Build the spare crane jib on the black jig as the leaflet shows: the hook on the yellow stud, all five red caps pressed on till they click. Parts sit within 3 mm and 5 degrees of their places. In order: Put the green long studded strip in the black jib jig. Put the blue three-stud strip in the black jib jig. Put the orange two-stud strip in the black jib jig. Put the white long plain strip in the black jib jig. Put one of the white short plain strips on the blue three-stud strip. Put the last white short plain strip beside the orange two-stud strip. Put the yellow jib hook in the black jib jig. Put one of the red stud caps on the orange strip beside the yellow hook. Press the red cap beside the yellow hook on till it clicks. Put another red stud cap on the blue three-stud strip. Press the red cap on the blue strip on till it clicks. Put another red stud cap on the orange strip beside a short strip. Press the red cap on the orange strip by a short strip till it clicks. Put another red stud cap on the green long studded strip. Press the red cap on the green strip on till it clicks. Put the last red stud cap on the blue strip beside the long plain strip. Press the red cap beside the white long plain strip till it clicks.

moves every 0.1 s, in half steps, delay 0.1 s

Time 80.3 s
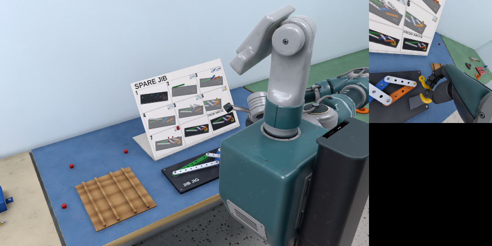C532 R562689518499600500519500598006t515536624i524557625m507556625r490542558l478541553e639622492

R500522493
hold
R499500496
hold
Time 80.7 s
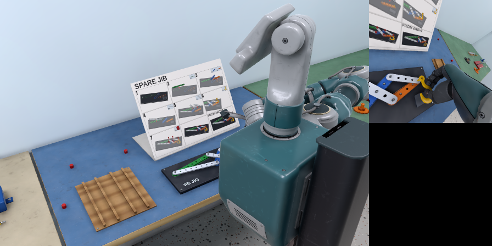C532 R561694517499600500524500597006t515536624i524557625m507556625r490542558l478541553e635623495

R499500498
hold
hold
R499500498
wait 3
R500504497501506494500
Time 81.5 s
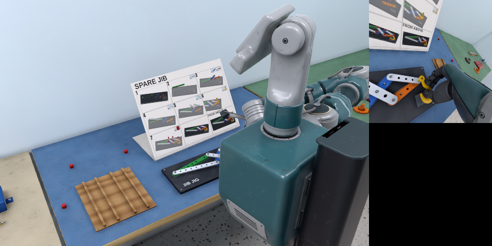C532 R561695517499600500524500597006t515536624i524557625m507556625r490542558l478541553e635623495

R498508497504510492500
R496506498503508493500
hold
R500498497
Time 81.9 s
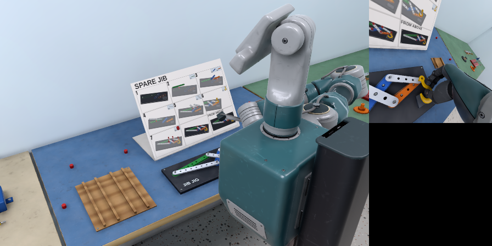C532 R561696517504600501529498596006t515536624i524557625m507556625r490542558l478541553e631623498

hold
hold
hold
R499508498t499505499m499495498
R499516498500498500500
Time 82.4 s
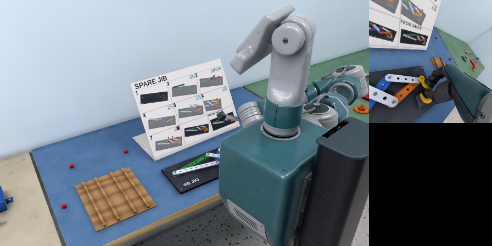C532 R561696517504600501529498596006t515536624i524557625m507556625r490542558l478541553e631623498

hold
hold
hold
hold
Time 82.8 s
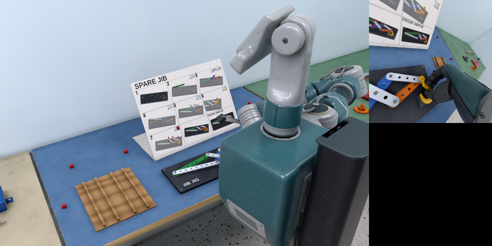C532 R561698517504600501528498596006t515535624i524557625m506556625r490542558l478541553e631624498

hold
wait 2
Rt500503499i500499500m500498499
Rt501500500i500501500m500499500
Rt500499500m500501500
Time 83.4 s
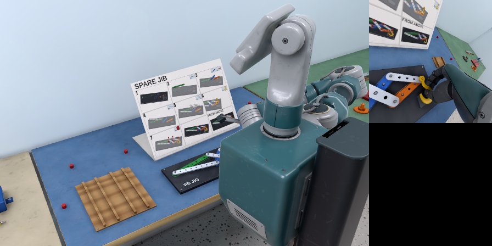C532 R561698517504600501528498596006t515535624i524557625m506556625r490542558l478541553e631624498

Rt500498500i500502500m500502500
Rt499498500i500502500m500503500
Rt500497500i500503500m500503500
Rt500498500m500505500r500500502l500500502
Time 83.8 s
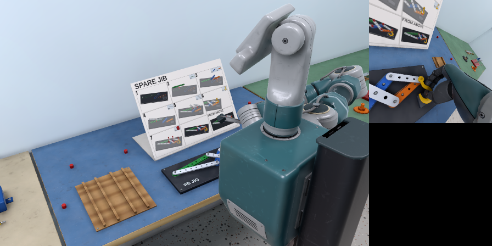C532 R561698517504600501528498596010t515533625i524559625m506558625r490542558l478541553e631624498

Ri500502500r500500504l500499504
Rr500499503
Rl500500503
Rr500500502l500500502
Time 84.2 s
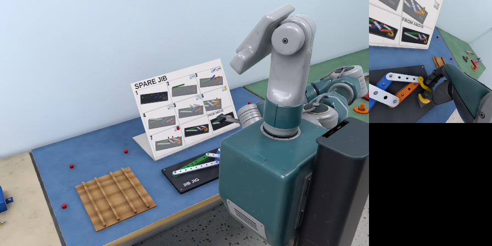C532 R561698517504600501528498596016t515531624i524561625m506562625r490541561l478540556e631624498

Rr500500502
Ri500501501
Rr500500502l501500501
hold
R500486497t500498500i500502500m500502500r500500502
R500466497l500499501
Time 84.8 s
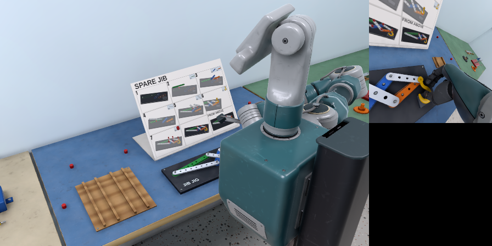C532 R561698517504600501528498596017t515531624i524563626m506563625r490541564l479540559e631624498

R506450505
R518446519r500499501
R536456541
R553476561498500501500
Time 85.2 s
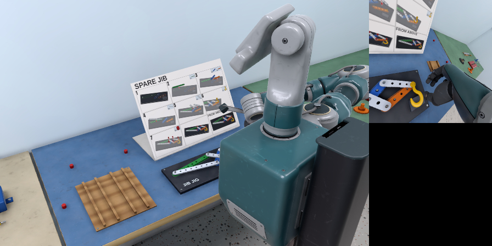C532 R565687522504600501528498596020t515529624i524564626m506565625r490540566l478539559e638622493

R562492574500498503500
R566498578e547504452
R565500581501498502500e534508458
R565498581e526506467
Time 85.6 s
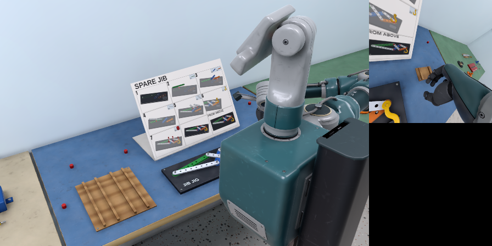C532 R577686537502600500527499596020t515529624i524564626m506565625r490540566l478539559e645621485

R566498578501498502500e519502474
R566498578e512502482
R567498580e505502489
R566498578500498500500e500502497
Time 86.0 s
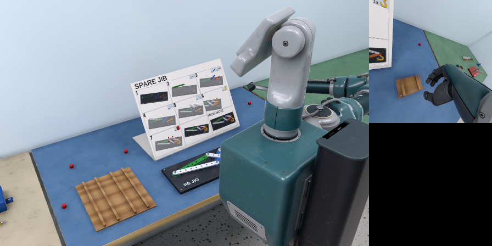C532 R593686557501600500526500597020t515529624i524564626m506565625r490540566l478539559e650622480

R566500578501498502500
R563502578501498502500
R554514565
R538534547
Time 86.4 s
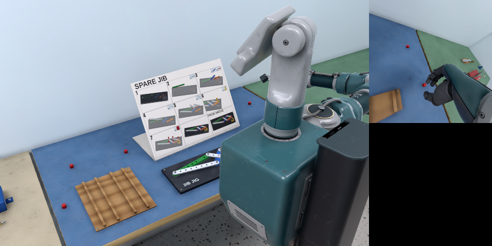C532 R606688574500600499525501597020t515529624i524564626m506565625r490540566l478539559e648622482

R520546525
R507548507
R500534497
R499516496
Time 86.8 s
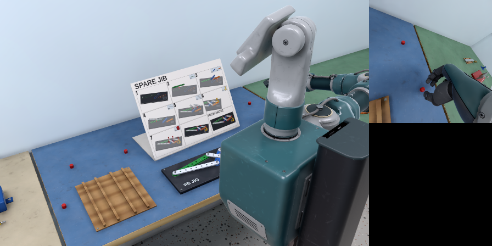C532 R609697577500600500525500597020t515529624i524564626m506565625r490540566l478539559e646622485

hold
hold
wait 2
R496510498
R493520497
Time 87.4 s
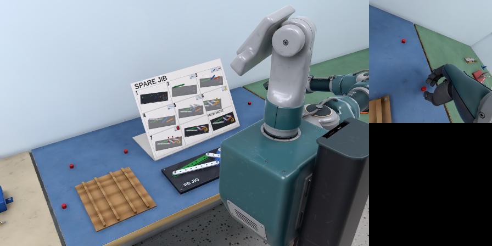C532 R609698577500600500525500597020t515529624i524564626m506565625r490540566l478539559e645622485

R493524497
R498520497
R500510497
R500502497
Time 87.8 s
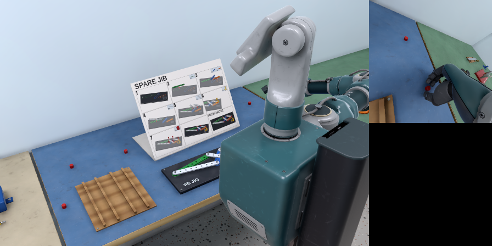C532 R608703577500600500525500597020t515529624i524564626m506565625r490540566l478539559e644622487

hold
hold
Rt500505500i500494500m500495500
hold
Rt500505500i500493500m500495500
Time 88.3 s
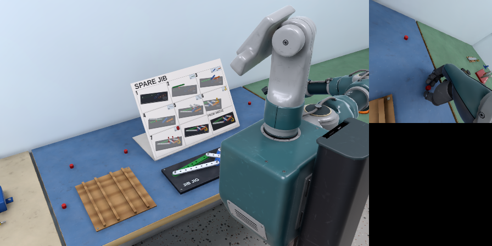C532 R608703577500600500525500597016t515531625i524562626m506562626r490540566l478539559e644623487

Rt500505500i500493500m500494500
Rt500505500i500493500m500495500
Rt500501499m500499499
Rt500505498i499497498m500498498r500500499l501500499
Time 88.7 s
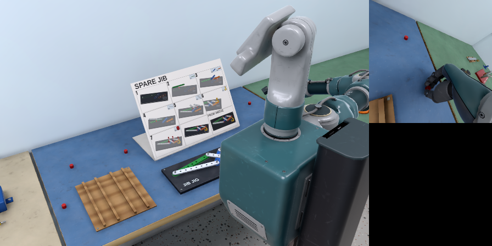C532 R608703577500600500525500597007t515535625i524555627m506558626r490540566l478539559e644623487

Rt500507497r500500497l501500497
Rm500497499
Rr500500497
Rt500505499l500501498
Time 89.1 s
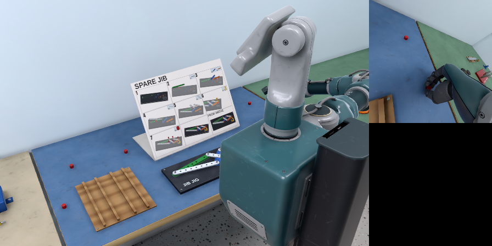C532 R608703577500600500525500597006t515536624i524555625m506558625r491540563l479539557e644623487

Ri499497499r499501498
hold
R500486497
R500464497
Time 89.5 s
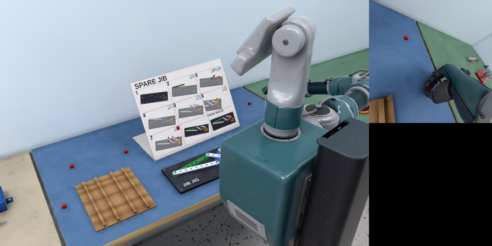C532 R608703577500600500525500597006t515535624i524555625m506558626r490541561l479540555e644623487

R497442492
R494428487
R477434475
R456456452
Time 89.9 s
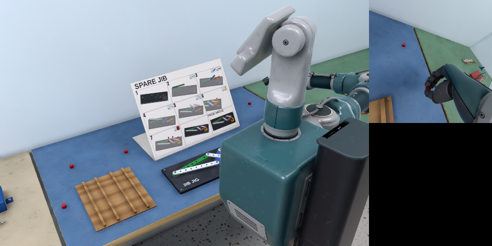C532 R607690576500600500525500597006t515535624i524555625m506558626r490541561l479540555e646622484

R438478436t501506498m500496498r500501499l500500499
R431490427t501507498
R426498423r500501498
R424500421498498501500
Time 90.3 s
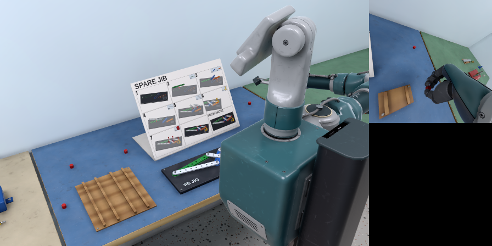C532 R592686560500600501525499597006t516536624i524555625m506558625r490542560l478540554e648622482

R424500421l501500499
R424498421
R423498422
R423500422500498500500
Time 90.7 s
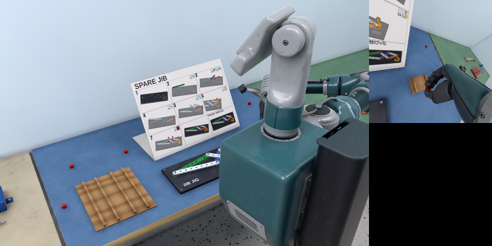C532 R577686546500600500524500597006t516536624i524555625m506558625r490542559l479540554e646622484

R424500421
R426500420
R432504428
R440516440
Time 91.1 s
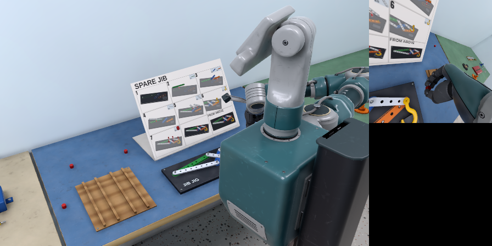C532 R561686529500600500523500597006t516536624i524555625m506558625r490542559l479540554e639622492

R459526456
R478534476e470488524
R492530489
R498512497
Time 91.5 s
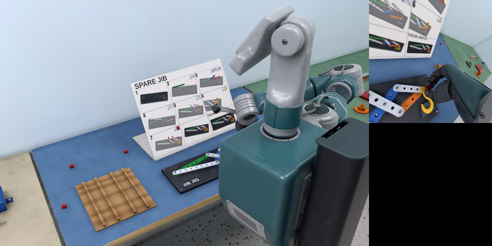C532 R554692522500600500523500597006t516536624i524555625m506558625r490542559l479540554e629623499

hold
R500498497500498500500
hold
hold
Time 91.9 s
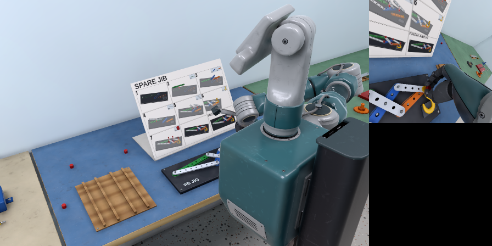C532 R554694522500600500522500597006t516536624i524555625m506558625r490542559l479540554e628622500

R500504500
R500508500
R500512500
R499512498t499506499
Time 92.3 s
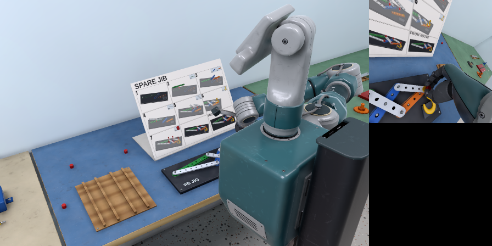C532 R554695522500600500522500597006t516536624i524555625m506558625r490542559l479540554e628622500

hold
hold
hold
Rt500505498i500498500m500497499
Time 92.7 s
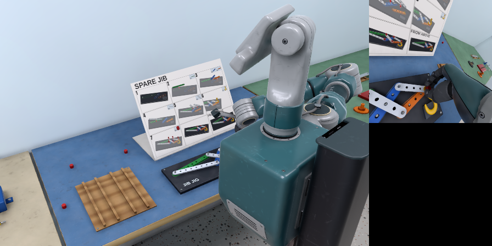C532 R554696522500600500522500597006t515535625i524555625m506558625r490542559l479540554e628623500

Rt500502500i500499500m500499500
Rt500499500i500501500m500501500
Rt500498500m500501500
Rt500498500i500502500m500502500
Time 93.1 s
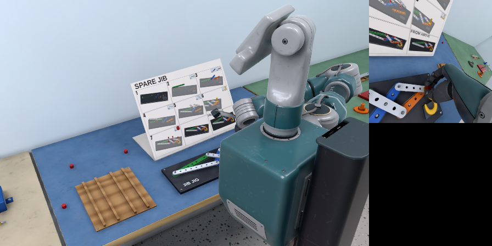C532 R554696522500600500522500597008t515534625i524556626m506559626r490542559l479540554e628623500

Rt500498500i500503500m500503500
Rt500495500i500507500m500506500r500500501l500500501
Ri500507500m500504500r500500502l500499502
Rr500500503l501498503
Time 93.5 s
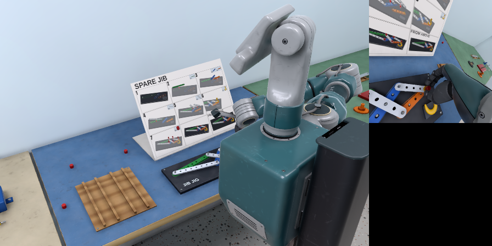C532 R554696522500600500522500597016t515531625i524560626m506563626r490542559l479540554e628623500

Rt500499500r500501503l501498503
Rr500500503
Rl500500502
R500496497r500500502
R500484497r500500502
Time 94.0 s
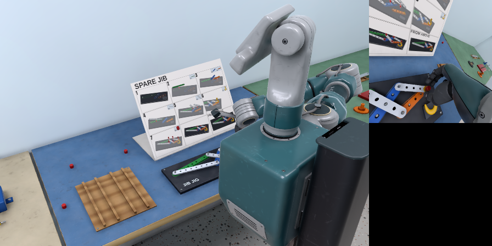C532 R554696522500600500522500597021t515529625i524564626m506564626r490542563l479538558e628623500

R501472502r500499501l500501501
R506478513r500499501
R510490525
R509504520r500499501
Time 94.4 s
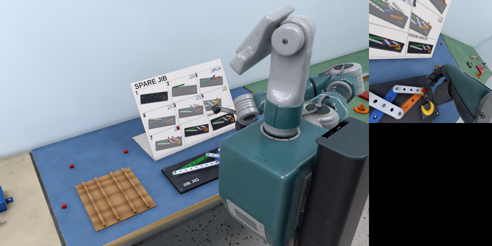C532 R554692524500600500522500597021t515529625i524564626m506564626r490541565l479539559e629622499

R505512511
R501518502
R499518498
Rt500501500
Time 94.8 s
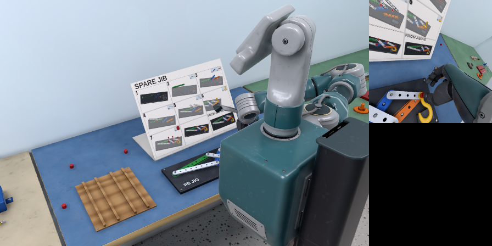C532 R556694527500600500522500597021t515528625i524564626m506564626r490540566l479539559e630622499

R503516498t501501500
hold
hold
Rt501501500
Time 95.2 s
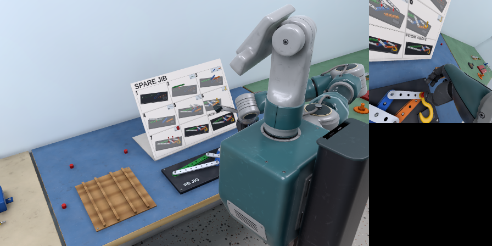C532 R555694527499600499522501598020t514529624i524564626m506564626r490540566l479539559e630622498

hold
R503512498t502501500
R502494496
R500472497
R498454497501500502500
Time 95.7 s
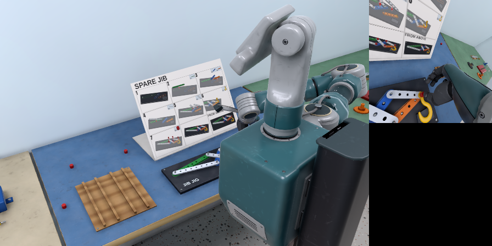C532 R556693527500600499522501597020t516530624i524564626m506564626r490540566l479539559e631622498

R498452494t499499500
R498470494
hold
hold
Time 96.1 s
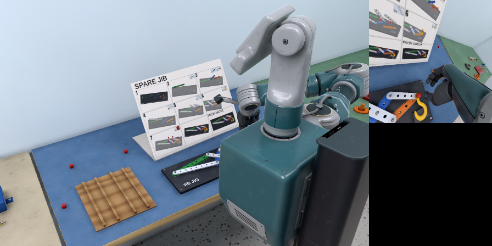C532 R556686527499600499522501597020t515529624i524564626m506564626r490540566l479539559e632621497

hold
B501499500
B507493501
B517484502
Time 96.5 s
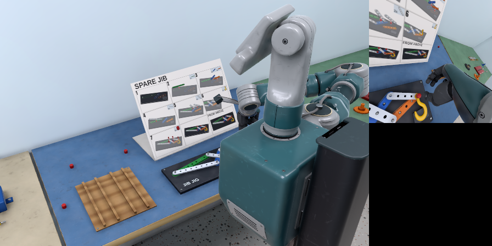C532 R556685527499600499522501597020t515529624i524564626m506564626r490540566l479539559e632621497

B526477503
B527476502
B519483502
hold
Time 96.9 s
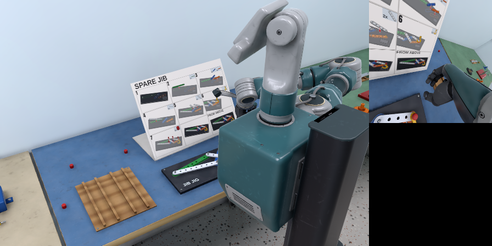C532 R555686542499600499522501598020t515529624i524564626m506564626r490540566l479539559e632621510

hold
hold
hold
hold
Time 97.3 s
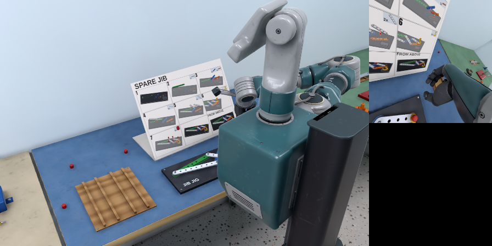C532 R555685540499600500522500598020t515529624i524564626m506564626r490540566l479539559e632621512

hold
hold
hold
E499500
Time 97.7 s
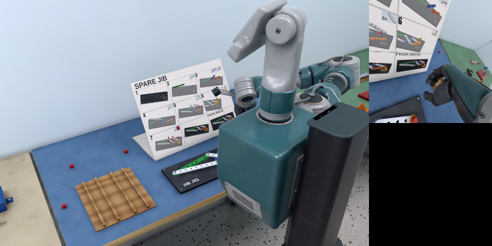C532 R555686541499600499522501598020t515529624i524564626m506564626r490540566l479539559e632621512

E485497
E458493
E424487
E392481
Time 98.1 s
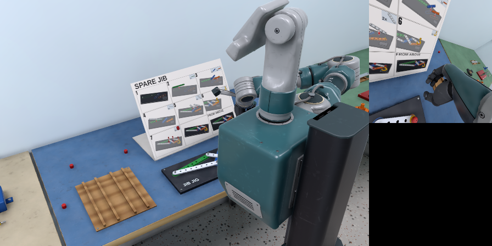C532 R555686541499600499522501598020t515529624i524564626m506564626r490540566l479539559e632621512

E370477
E360476
E366477
E385480
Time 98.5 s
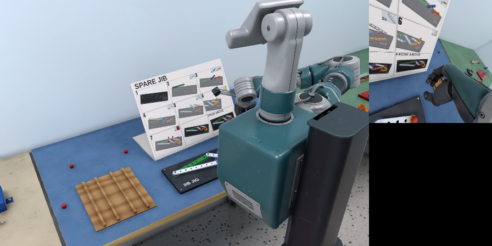C532 R555686541499600499522501598020t515529624i524564626m506564626r490540566l479539559e632621512

E417486
hold
hold
hold
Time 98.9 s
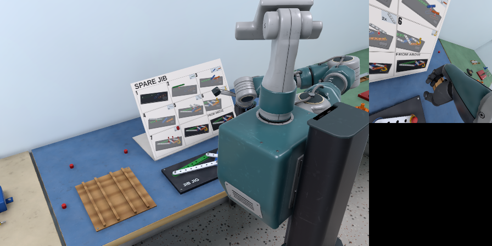C532 R555686541499600499522501598020t515529624i524564626m506564626r490540566l479539559e632621512

hold
hold
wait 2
R507498520500496500500
R514498546500492500500
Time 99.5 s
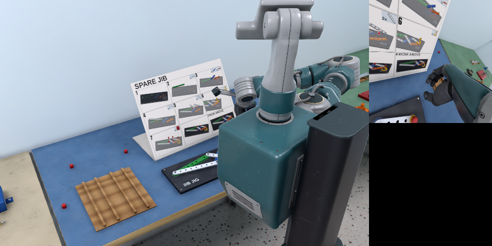C532 R555686541499600499522501598020t515529624i524564626m506564626r490540566l479539559e632621512

R523498571500490500500
R527498587502486500500
R530498597502484500500
R532498599502484500500
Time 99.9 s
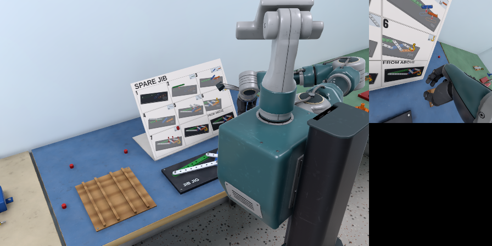C532 R559686556499600499514501599020t515529624i524564626m506564626r490540566l479539559e635621510

R532498599502484500500
R532498599502484500500
R530498601502484500500
R530496601502484500500
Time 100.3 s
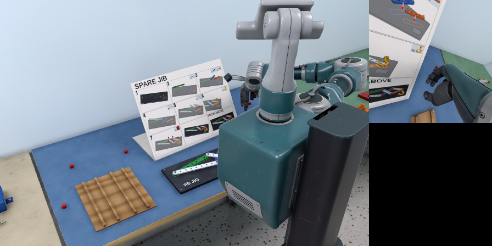C532 R565686578500600499502501600020t515529624i524564626m506564626r490540566l479539559e636621509

R530496601502484500500
R530498599502484500500e463496527
R530500597502484500500e453496532
R527504591502484500500e447502534
